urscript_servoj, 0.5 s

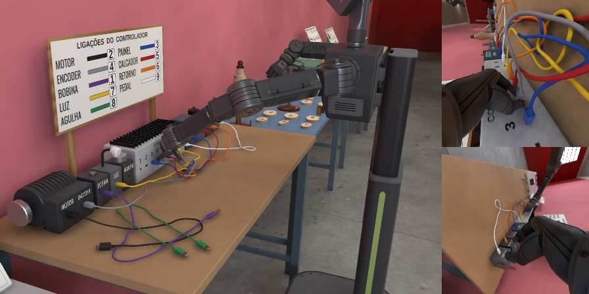R joints 119 95 -119 109 126 -57 -104, 448 -368 225, 58 5 -81, -9 100 0, 14, tips 12 21 104, 13 58 105, 6 36 62, -8 34 55, -18 33 50. L joints 83 46 -122 62 11 30 14, 655 285 51, 74 -5 -68, 4 100 -3, 2, tips 15 -29 104, 13 -50 105, 6 -38 52, -9 -36 47, -18 -35 43. Torso joints 761. Base. Camera -143 1684 652, 35 -88 -33, -92 -38 2
servoj([2.0838, 1.6513, -2.0696, 1.8992, 2.1958, -0.9996, -1.8105]) # right
rq_move(212) # right
set_thumb([0.012, 0.021, 0.104]) # right
set_index([0.013, 0.058, 0.105]) # right
set_middle([0.006, 0.036, 0.062]) # right
set_ring([-0.008, 0.034, 0.055]) # right
set_little([-0.018, 0.033, 0.050]) # right
servoj([1.4424, 0.8067, -2.1271, 1.0774, 0.1862, 0.5274, 0.2453]) # left
rq_move(247) # left
set_thumb([0.015, -0.029, 0.104]) # left
set_index([0.013, -0.050, 0.105]) # left
set_middle([0.006, -0.038, 0.052]) # left
set_ring([-0.009, -0.036, 0.047]) # left
set_little([-0.018, -0.035, 0.043]) # left
set_torso([0.761])
set_base([0.000, 0.000, 0.0000])

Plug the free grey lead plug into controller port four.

rq_move(210) # right
set_thumb([0.013, 0.021, 0.104]) # right
set_index([0.012, 0.057, 0.105]) # right
set_ring([-0.008, 0.033, 0.055]) # right
set_little([-0.018, 0.033, 0.049]) # right
servoj([1.4436, 0.8307, -2.1192, 1.1181, 0.1841, 0.5033, 0.2328]) # left
rq_move(255) # left
set_thumb([0.017, -0.061, 0.087]) # left
set_index([0.020, -0.017, 0.086]) # left
set_base([0.000, 0.000, -0.0009])
